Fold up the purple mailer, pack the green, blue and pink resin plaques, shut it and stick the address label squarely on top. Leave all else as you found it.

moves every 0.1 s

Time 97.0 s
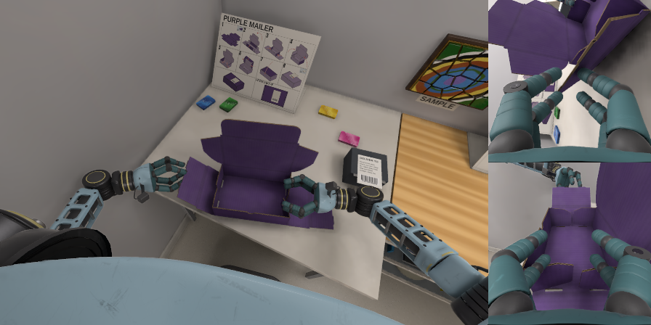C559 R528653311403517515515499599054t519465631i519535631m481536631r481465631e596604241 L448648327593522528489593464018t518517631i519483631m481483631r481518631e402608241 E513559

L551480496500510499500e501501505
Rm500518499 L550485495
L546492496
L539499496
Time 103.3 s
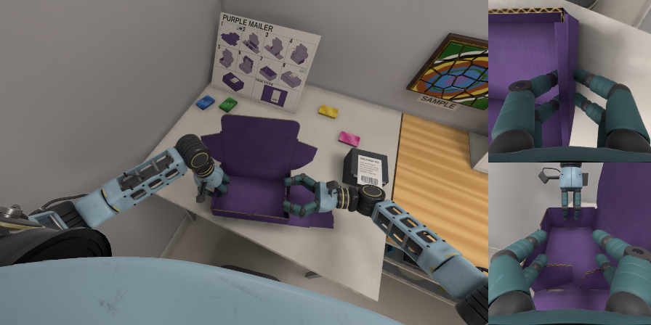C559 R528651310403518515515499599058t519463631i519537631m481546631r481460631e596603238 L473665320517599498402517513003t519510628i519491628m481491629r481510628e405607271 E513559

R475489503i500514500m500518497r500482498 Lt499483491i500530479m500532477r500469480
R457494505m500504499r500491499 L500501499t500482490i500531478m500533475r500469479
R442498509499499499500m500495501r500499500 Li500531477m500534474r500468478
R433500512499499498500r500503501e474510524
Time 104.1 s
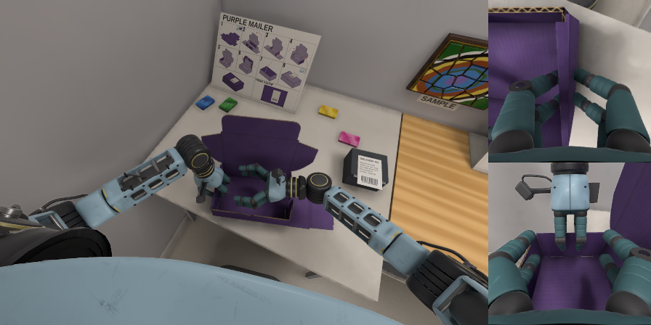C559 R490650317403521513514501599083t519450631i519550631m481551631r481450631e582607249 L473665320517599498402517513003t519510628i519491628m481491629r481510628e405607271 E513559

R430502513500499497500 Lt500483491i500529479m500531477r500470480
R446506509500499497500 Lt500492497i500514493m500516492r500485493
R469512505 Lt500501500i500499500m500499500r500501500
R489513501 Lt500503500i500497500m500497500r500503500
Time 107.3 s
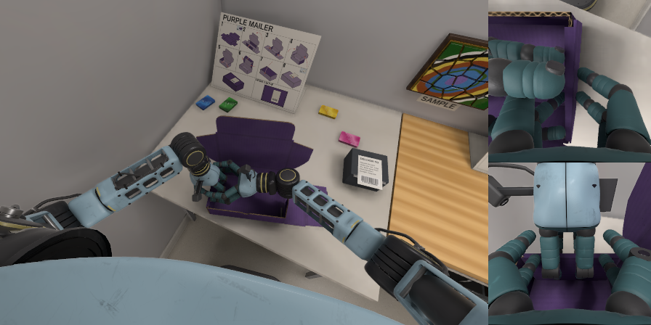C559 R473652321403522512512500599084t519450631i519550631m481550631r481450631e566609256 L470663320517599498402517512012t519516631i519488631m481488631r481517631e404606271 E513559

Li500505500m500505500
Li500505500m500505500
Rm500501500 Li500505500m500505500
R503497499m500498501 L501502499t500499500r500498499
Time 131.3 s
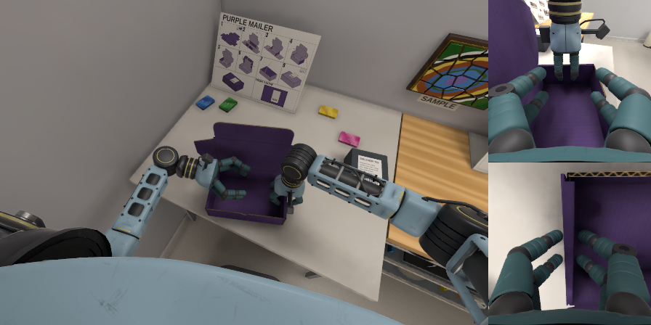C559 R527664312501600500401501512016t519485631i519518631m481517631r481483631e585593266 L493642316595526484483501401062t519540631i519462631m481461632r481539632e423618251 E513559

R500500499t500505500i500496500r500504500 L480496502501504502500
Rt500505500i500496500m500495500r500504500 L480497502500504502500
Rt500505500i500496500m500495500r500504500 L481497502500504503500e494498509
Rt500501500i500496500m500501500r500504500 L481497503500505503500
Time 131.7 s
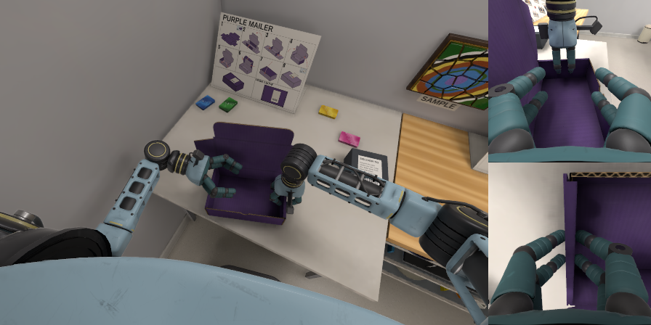C559 R528664313501600500401501512008t519490632i519514631m481513631r481487631e586593266 L486641317594529480478500402062t519540631i519462631m481461632r481539632e420617253 E513559

R501500500500501500500t500500499i500501500r500504500 L482497503501505503500
R506501506500503500500t500502499i500499500m500498499r500501500 L481497503501505502500
R512501514500506500500t500513494i500483492m500481492r500515493 L481497502501504502500
R517500520500507500500t500523488i500467481m500466481r500529482 L481496502501504502500
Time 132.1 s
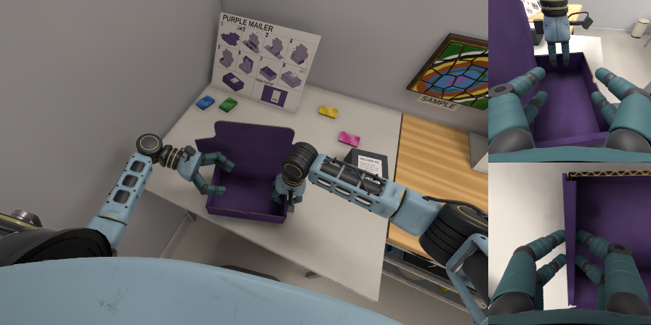C559 R529664314501600499401501515005t519491631i519512631m481512631r481491631e585593266 L480640318592531475473501404062t519540631i519462631m481461632r481539632e417616256 E513559

R519500523500508500500t500529481i500460470m500458469r500537471 L482497502501504503500
R519499523501508500500m500460470 L482497502501505503500
R519499523501509500500m500461470 L482497502500505502500
R518499522501509500500 L481496502500505502500
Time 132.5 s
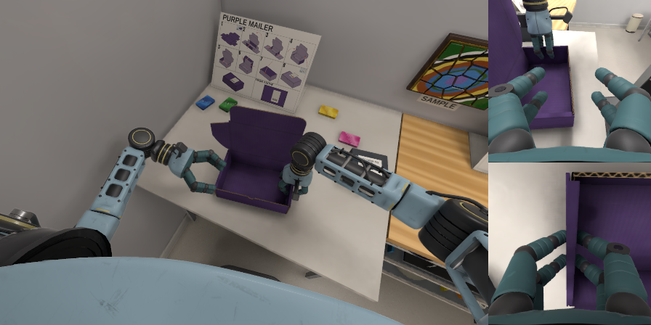C559 R535664322500600500403500524002t519492630i519511630m481510631r481491630e585592267 L473640319589534470468501405062t519540631i519462631m481461632r481539632e414614259 E513559

R518500522500509500500t500527483 L481496502501504502500e487492512
R518500523500508500500 L481497502501504503500e482489512
R518499523500508500500 L482497502501504503500e483489511
R517499523501508499500 L488498501
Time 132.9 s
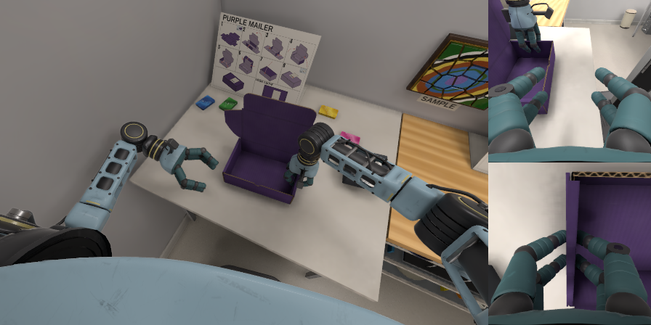C559 R541665330500600499406500533002t519492630i519511630m481510631r481491630e583591269 L467639320587537466464500407062t519540631i519462631m481461632r481539632e409612262 E513559

R517499523501508499500 L494498500
R517499523501508500500 L499499499500501500500
R517499523500509500500
R517499523500509500500
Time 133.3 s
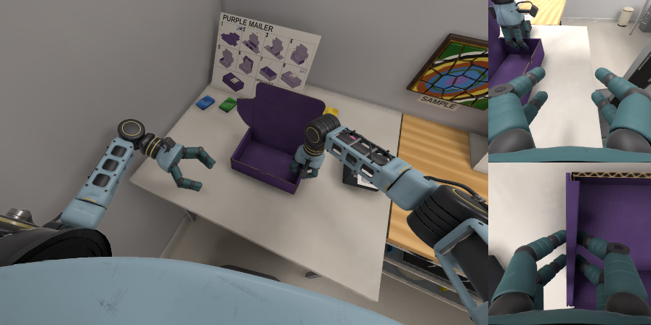C559 R547664338500600499409501542002t519492630i519511630m481510631r481491630e580589272 L465638320586538465462500407062t519540631i519462631m481461632r481539632e408611263 E513559

R516499523500509500500
R516499523501508499500
R515499522501508499500t500521488i500469480m500468479r500529480
R511500515t500507497i500488495m500488495r500511495
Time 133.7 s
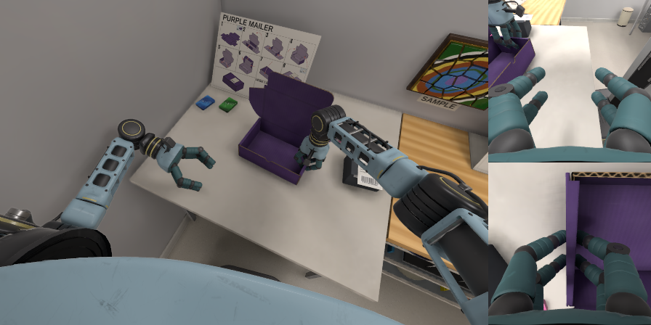C559 R552665346501600499414501551003t519492630i519511630m481510631r481491630e574587277 L465638320586537465462500407062t519540631i519462631m481461632r481539632e408611263 E513559

Rt500499500i500501500m500501500r500499500
Rt500497500i500503500m500503500r500497500
Rt500496500i500505500m500505500r500495500
Rt500492500i500507500m500507500r500493500
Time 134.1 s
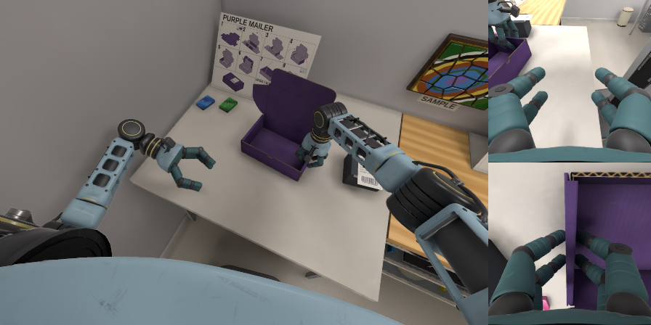C559 R553664349501600499415501553009t519489631i519514631m481514631r481488630e571586278 L465639320586537465462500407062t519540631i519462631m481461632r481539632e408611263 E513559

hold
Ri500502500m500503500
Rt500494500i500504500m500505500r500494500
R501499498t500495500i500504500
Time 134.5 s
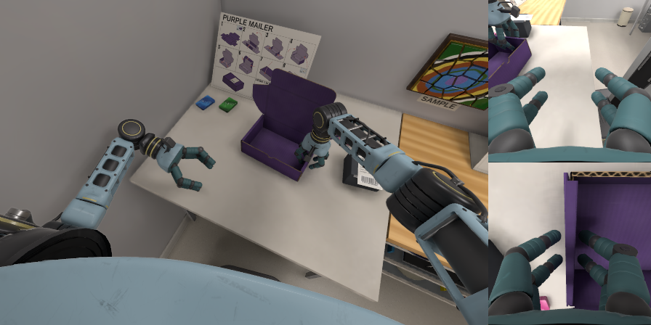C559 R553665349501600499415501553022t519481631i519519631m481519631r481482631e571586278 L465639320586537465462500407062t519540631i519462631m481461632r481539632e408611263 E513559

Rm500504500r500495500
hold
hold
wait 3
R500499498
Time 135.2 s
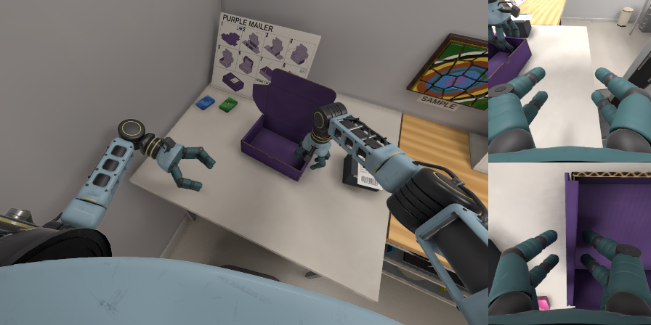C559 R553665348501600499415501553029t519477631i519523631m481523631r481477631e572586278 L465639320586537465462500407062t519540631i519462631m481461632r481539632e408611263 E513559

R500498497
hold
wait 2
R501499498
hold
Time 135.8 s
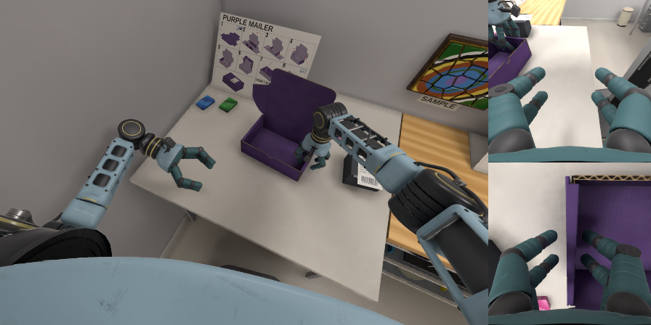C559 R553664348501600499415501553029t519477631i519523631m481523631r481477631e572586278 L465639320586537465462500407062t519540631i519462631m481461632r481539632e408611263 E513559

R501498498t500496500i500504500m500504500r500496500
R500478498t500484500i500516500m500516500r500484500
R500452498500501501500e524485500
R495437492497510509500 L501499498
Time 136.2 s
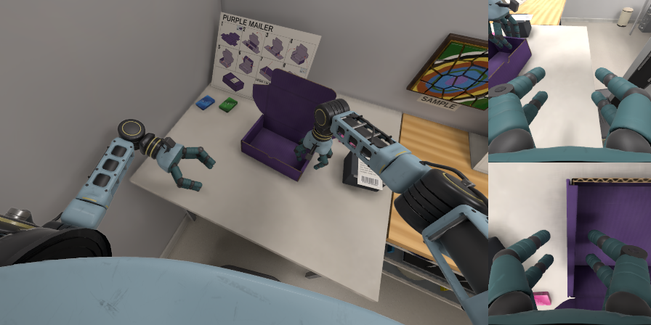C559 R553659348501600500415501553052t519465631i519534631m481534631r481466631e576585277 L465639320586537465462500407062t519540631i519462631m481461632r481539632e408611263 E513559

R489438482494521520500r500495500
R479455469491530530500
R471472458489534535500
R465487451488535536500
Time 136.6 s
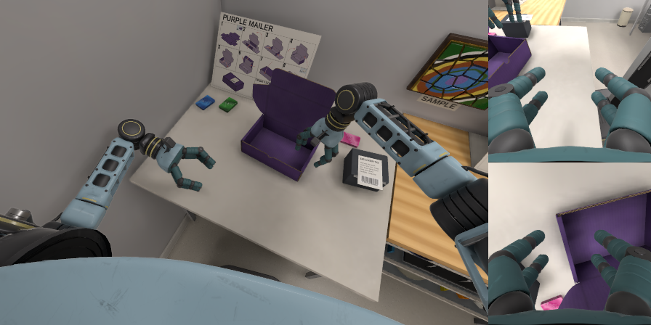C559 R546642340474596496435485575061t519462631i519539631m481539631r481461631e588585270 L465638320586537465462500407062t519540631i519462631m481461632r481539632e408611263 E513559

R462494447488535536500
R461497446488535536500e527530438
R461497445488535537500
R460497445488536537500
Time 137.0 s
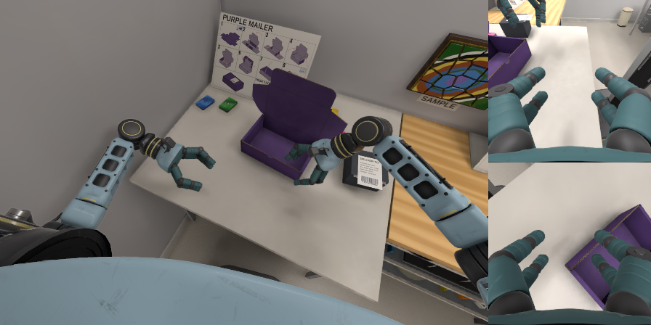C559 R533640323437578503478478595061t519462631i519539631m481539631r481461631e598595251 L465638320586537465462500407062t519540631i519462631m481461632r481539632e408611263 E513559

R459498445488536537500
R459498445489536537500
R459498446489535537500 L500500499
R469498458492527528500
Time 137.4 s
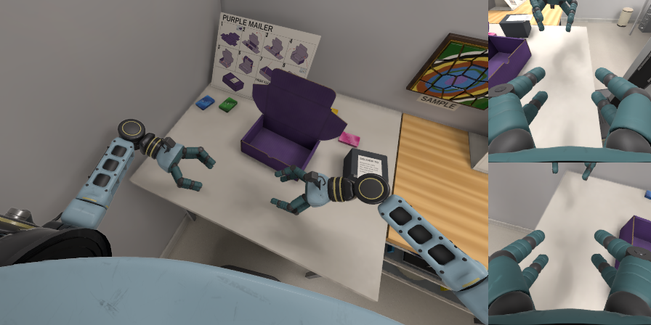C559 R519639306417549525524491597061t519461631i519539631m481539631r481461631e601601226 L465638320586537465462500407062t519540631i519462631m481461632r481539632e408611264 E513559

hold
R494499491
hold
hold
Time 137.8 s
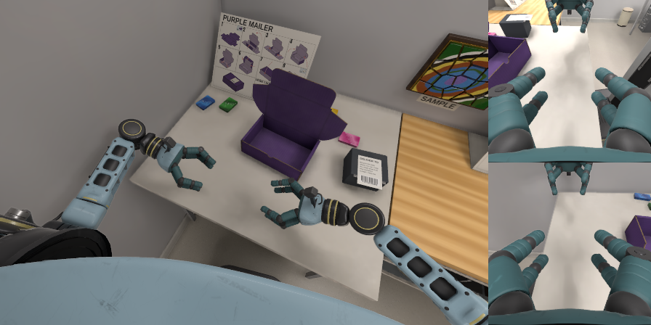C559 R514639301415539535538500592061t519461631i519539631m481539631r481461631e600602217 L466639320586537465462500407062t519540631i519462631m481461632r481539632e408611264 E513559

R500500499500500501500
hold
hold
hold
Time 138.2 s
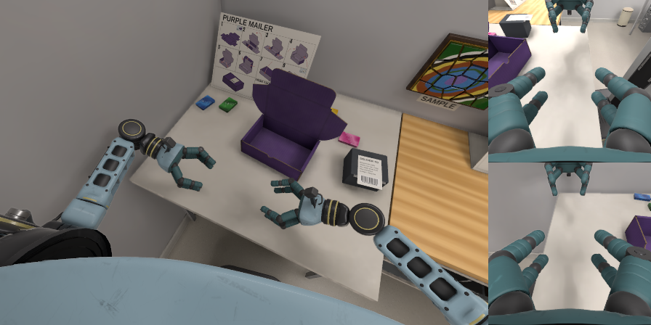C559 R514639301414538535538500592061t519461631i519539631m481539631r481461631e600602217 L465638320586538465462500407062t519540631i519462631m481461632r481539632e408611264 E513559

hold
hold
hold
R499500499
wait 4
B505500497
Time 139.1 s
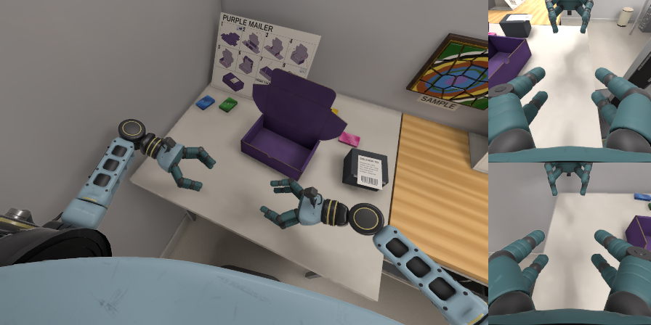C559 R514639301414538535538500592061t519461631i519539631m481539631r481461631e600602217 L465638320586537465462500407062t519540631i519462631m481461632r481539632e408611264 E513559

B516500491
B529499483
B540499477
R503502505499500500500 B549499472
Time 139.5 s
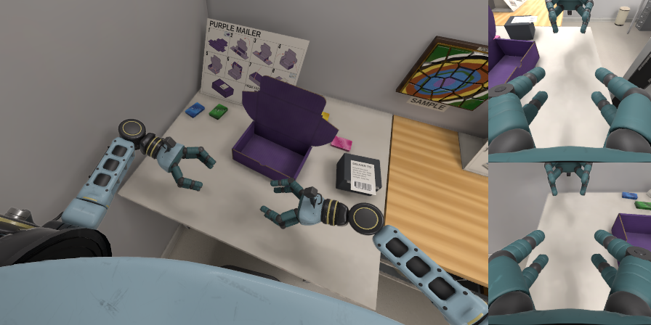C559 R514639302415538535538500592061t519461631i519539631m481539631r481461631e599603217 L466638321586538465462500407062t519540631i519462631m481461632r481539632e408611262 E513559

R502501503 B554498469
B555498468
B552498470
B545499473
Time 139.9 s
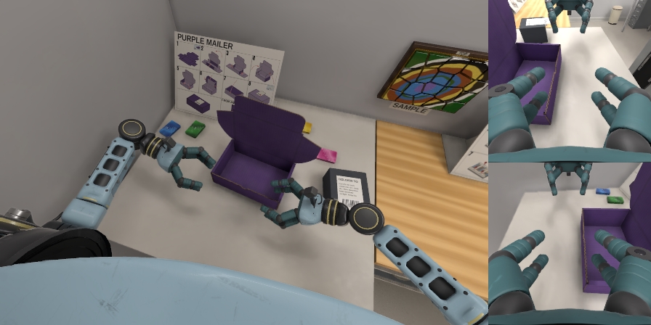C559 R514639301415538535538500592061t519461631i519539631m481539631r481461631e599602215 L465639320586537465462500407062t519540631i519462631m481461632r481539632e407611260 E513559

B535499479
B523500486
hold
hold
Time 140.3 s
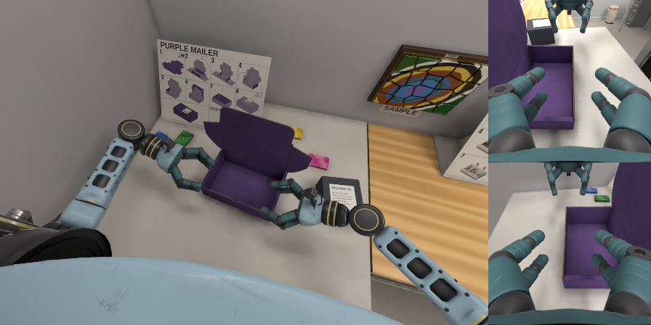C559 R514639300414538535538500592061t519461631i519539631m481539631r481461631e599602215 L465639319586538465462500408062t519540631i519462631m481461632r481539632e407611262 E513559

hold
hold
hold
hold
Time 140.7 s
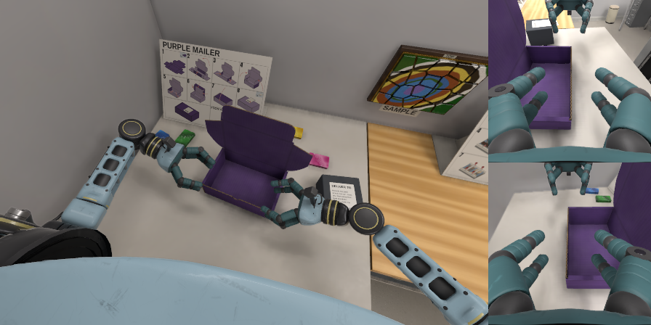C559 R514639301415538535538500592061t519461631i519539631m481539631r481461631e600602217 L466638320586537465462500407062t519540631i519462631m481461632r481539632e408611264 E513559

hold
L500499498
hold
hold
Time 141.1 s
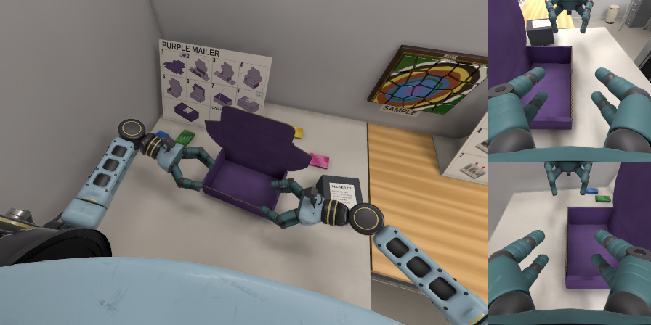C559 R514639301415538535538500592061t519461631i519539631m481539631r481461631e600602217 L466638320586538465462500407062t519540631i519462631m481461632r481539632e408611264 E513559

hold
hold
R506507514 L505507515
R512513527 L510514530
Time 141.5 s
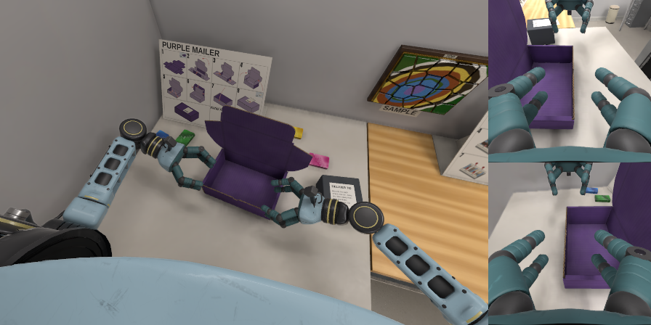C559 R515640303415538535538500592061t519461631i519539631m481539631r481461631e599603218 L466640323586537465462500407062t519540631i519462631m481461632r481539632e409611265 E513559

R517519540 L515520543
R518521542500500501500 L516522545
R513524530 L512525532
R506527514 L506526516501500501500
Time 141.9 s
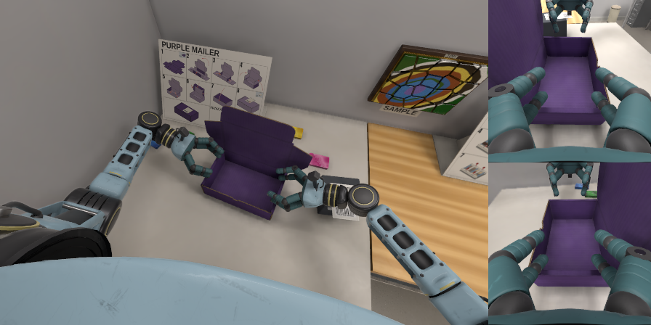C559 R520647315414537535538501593061t519461631i519539631m481539631r481461631e593607225 L471647335586537464462500408062t519540631i519462631m481461632r481539632e417608279 E513559

R501526502 L502525503
R500522498501501499500 L499522499501500501500
R500515498 L500515498
R501508499 L499508499
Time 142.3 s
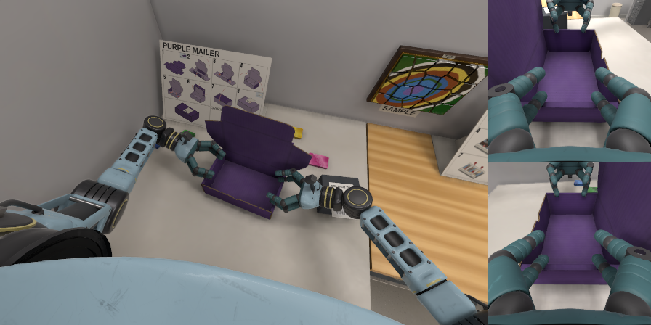C559 R520653317414536536538499592061t519461631i519539631m481540631r481463631e590610229 L471653338586537465462501408062t519540631i519462631m481460631r481538631e420607286 E513559

R501491500 L499491500
R502473501r500498500 L499474501m500502500r500501500
R501470501r500498501 L499471500
R500477498 L500477498
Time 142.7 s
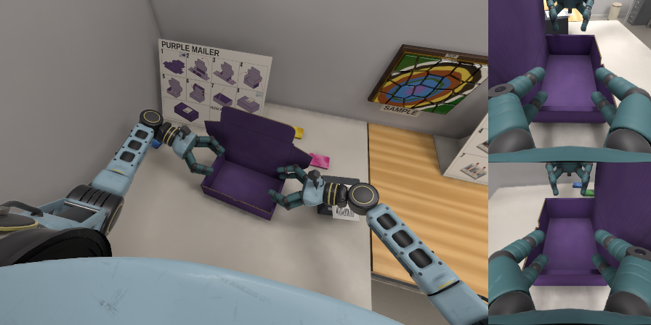C559 R520646315415538536539500592061t519461631i519539631m481540631r481461631e593607225 L471646336585538464462500408062t519540631i519462631m481461631r481539631e418608281 E513559

hold
hold
hold
hold
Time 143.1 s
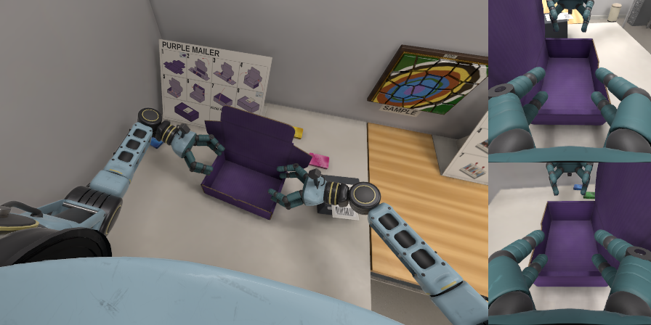C559 R520644316414538536538500592061t519461631i519539631m481539631r481460632e594607226 L471644336586538464462500408062t519540631i519462631m481461631r481539631e417608281 E513559

Rr500501499
R503499497499501500500t500494500i500506500m500505500r500495499 L496499499501500502500t500506500i500493500m500494500r500506500
R522499489494509497500t500485500i500515500m500514500r500486499 L478497502506501512500t500514500i500485500m500486500r500514500
R544499480487519494500r500486500 L457496507511501524500
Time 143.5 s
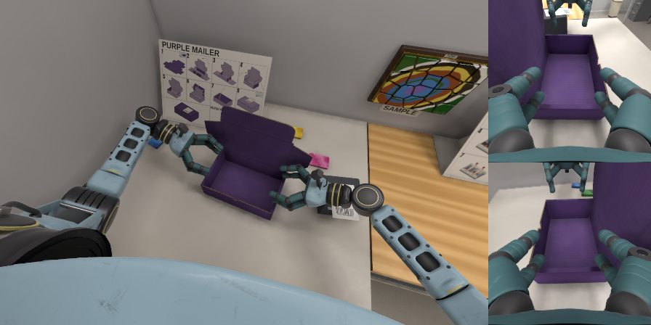C559 R524644314417540538543502590079t519452631i519547631m481547631r481453631e595606224 L467644337583544465461500408079t519548631i519453632m481453632r481547632e416608280 E513559

R562498472482526491500e547453463 L442496513516502534500
R567497470481529491500e548442465 L438498519518502538500
R569496475481529491500 L443502529518502539500
R568497485481529491500 L450506539518502538500
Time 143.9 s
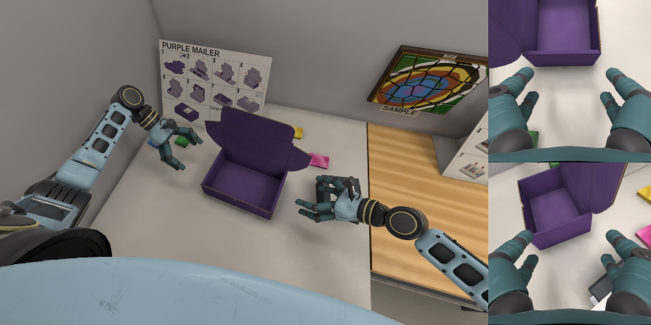C559 R547644306437558552570514570090t519447631i519553631m481553631r481447631e611589213 L447645345555580476459501409090t519553631i519447631m481448631r481553631e405601281 E513559

R564498505480529491500 L461511549518502539500
R559498526480529491500 L470515556519502539500
R548499548480530490500 L478518560519502539500
R537502561480531490500 L483519562519502539500
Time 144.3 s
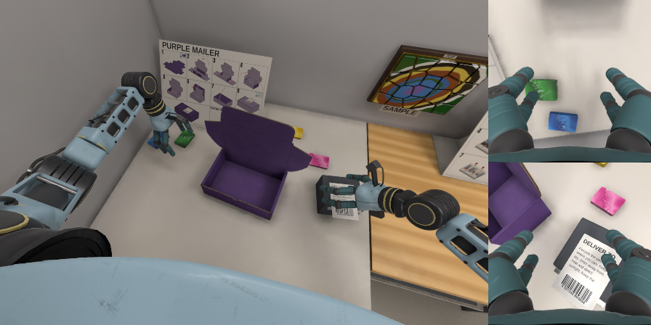C559 R565644315461576553590519539091t519447631i519553631m481553631r481447631e614583214 L436651363515599493456501410090t519553631i519447631m481447631r481553631e407595291 E513559

R523506570480531489500 L485523562519502538500
R512511573480531489500 L487525557517502535500
R499516574480531489500 L491519540513502525500
R490521572480530490500 L496509521
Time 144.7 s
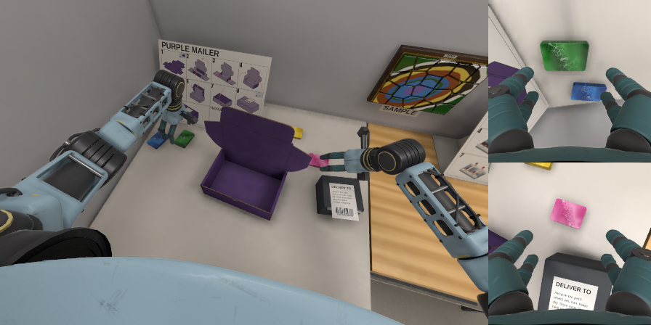C559 R570650338488590542599513502091t519447631i519554631m481553631r481447631e601598237 L430659380479597510454499411090t519553631i519447631m481447631r481553631e420591301 E513559

R483527567481528490500
R480530560483526490500
R484522541488518492500
R490511521
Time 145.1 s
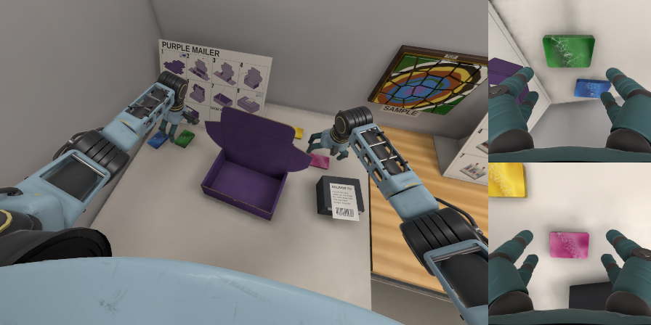C559 R567659356506597526596502473091t519447631i519554631m481553631r481447631e579597265 L431659381477597512454500411090t519553631i519447631m481447631r481553631e423591301 E513559

hold
R498500499
hold
hold
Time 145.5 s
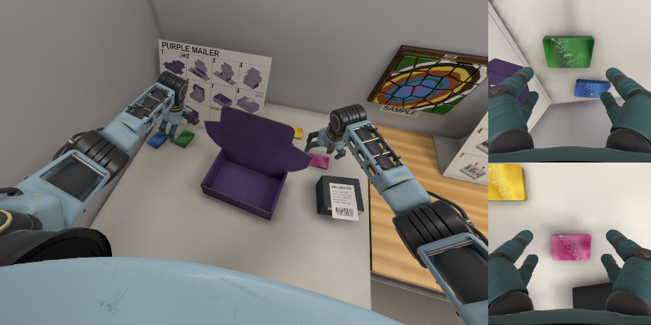C559 R566659357507597525596500472091t519447631i519554631m481553631r481447631e576596268 L430659381477597512454500411090t519553631i519447631m481447631r481553631e422591302 E513559

hold
R501516501 L499516499
R503531502500501500500t500501500i500499500 L499531499
R503538502t500505501i500492501m500493501r500507501 L499537498t500494501i500508501m500508501r500492501
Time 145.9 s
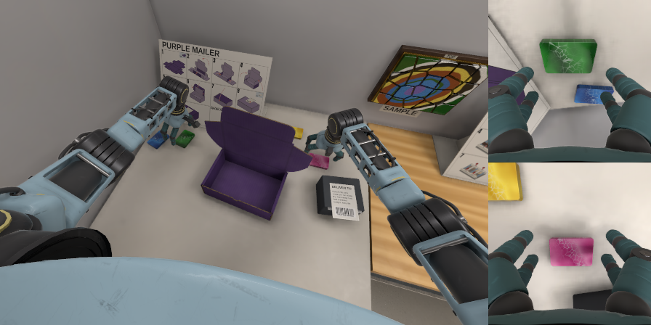C559 R566665358507597525596500472090t519447631i519553631m481553631r481447631e574596269 L430665381477597512454500411090t519553631i519447631m481448631r481553631e425591302 E513559

R502532501t500502500i500498500m500498500r500502500 L500531499t500498500i500502500m500502500r500498500
R500519499t500506501i500492501m500492501r500508501 L500519498t500492501i500512501m500512501r500488501
Rt500499500i500501500m500501500r500499500 Lt500501499i500499499m500498499r500501499
R500502497i500502500m500501500 Li500497499r500503499
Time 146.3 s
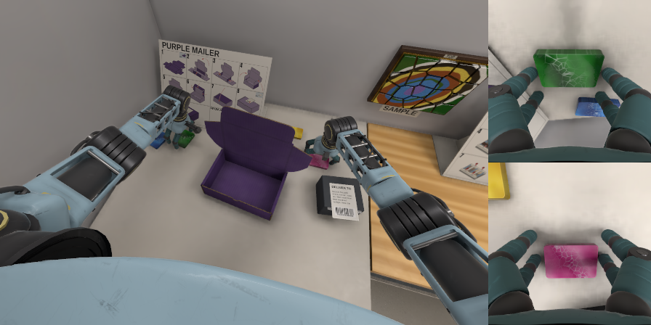C559 R566671359507597525596500471081t519451632i519548632m481549632r481450632e569595272 L430671382477597512454500411081t518548631i519451631m481454632r481546632e430591304 E513559

Rt500499500i500501500m500501500r500499500 Lt500501499i500499499m500498499r500502499
Rt500505500i500493500m500494500r500506500 Lt500496500i500507500m500506500r500494500
Rt500511500i500483500m500485500r500515500 L501501499t500494501i500510501m500510501r500490501
Rt500517499i500475498m500475499r500525499 Li500508501m500506500r500494500
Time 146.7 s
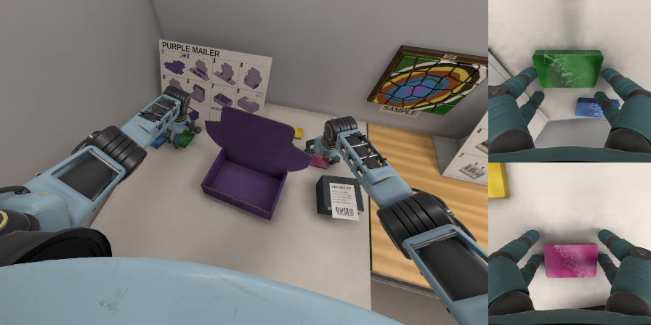C559 R566671359507597525596500472067t519457631i519540632m481546631r481455631e569595272 L430671382478597512454500411078t518548631i519453631m481457632r481542632e431590305 E513559

Rt500519498i500472496m500469497r500530497 Lt500492501i500512501m500509500r500491500
Rt500522496i500468491m500461492r500538492 Lt500481499i500527497m500523496r500477496
Rt500493501i500513501m500496500r500503500 Lt500470495i500543490m500540489r500460489
Lt500469494i500545487m500537487r500463487
